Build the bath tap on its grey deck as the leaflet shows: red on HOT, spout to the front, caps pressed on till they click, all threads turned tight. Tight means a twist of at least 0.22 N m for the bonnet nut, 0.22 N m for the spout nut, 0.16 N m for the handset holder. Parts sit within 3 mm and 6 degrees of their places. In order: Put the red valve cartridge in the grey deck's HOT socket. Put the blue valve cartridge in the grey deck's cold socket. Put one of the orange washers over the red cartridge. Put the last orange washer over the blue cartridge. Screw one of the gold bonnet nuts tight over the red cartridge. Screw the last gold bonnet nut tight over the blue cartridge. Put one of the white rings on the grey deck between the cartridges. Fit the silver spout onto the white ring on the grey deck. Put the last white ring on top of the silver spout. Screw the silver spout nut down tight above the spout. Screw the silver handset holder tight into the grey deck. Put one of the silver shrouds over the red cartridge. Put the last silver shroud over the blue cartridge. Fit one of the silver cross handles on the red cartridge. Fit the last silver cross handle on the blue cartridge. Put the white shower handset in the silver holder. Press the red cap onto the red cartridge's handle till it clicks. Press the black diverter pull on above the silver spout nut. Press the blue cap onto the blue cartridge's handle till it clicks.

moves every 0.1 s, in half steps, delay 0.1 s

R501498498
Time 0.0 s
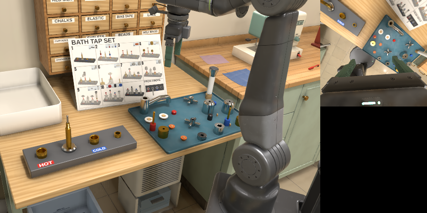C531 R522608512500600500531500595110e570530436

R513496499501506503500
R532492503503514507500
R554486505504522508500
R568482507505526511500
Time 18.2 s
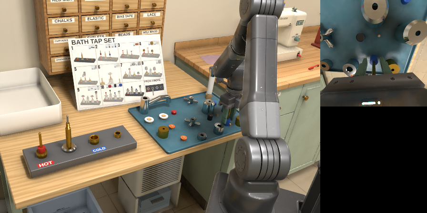C531 R589683539500600500576500565037e577549485

R500498500500500500463
hold
hold
R499500497
hold
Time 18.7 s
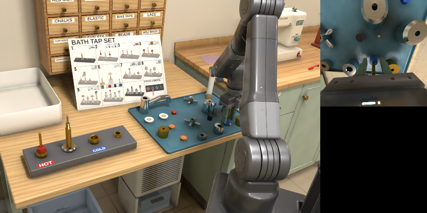C531 R589683539500600500576500565037e578549485

hold
hold
hold
R497472498
R489446495
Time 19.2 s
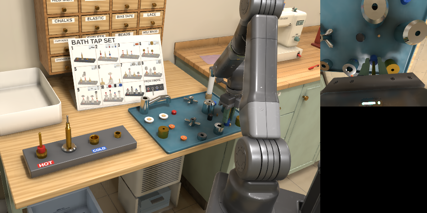C531 R589683539500600500576500565022e578549485

R465432484
R440434471500502500500
R421448463
R412466459500504500500
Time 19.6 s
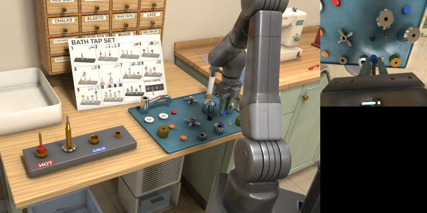C531 R580668535500600500576500565022e575542474

R404480459
R404488456499504502500
R404492456499504502500
R404496456499504502500
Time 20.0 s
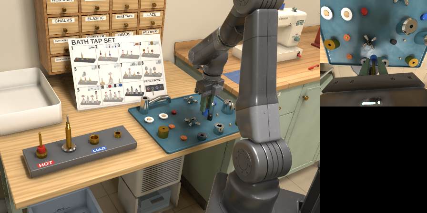C531 R559664526500600500578499562022e567538463

R402498455499504502500
R402498455499504502500
R404496456
R403498458500504500500
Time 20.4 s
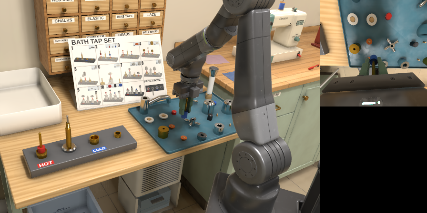C531 R538664516500600500580500560022e560537457

R401498457
R402498455501504503500
R404498456501504503500
R403498458499504502500
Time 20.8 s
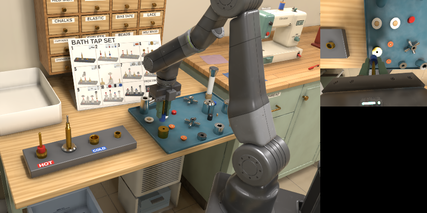C531 R516663507501600500582499558022e552538453

R403498458499504502500
R404498456499504502500
R404496456
R404498456500504500500
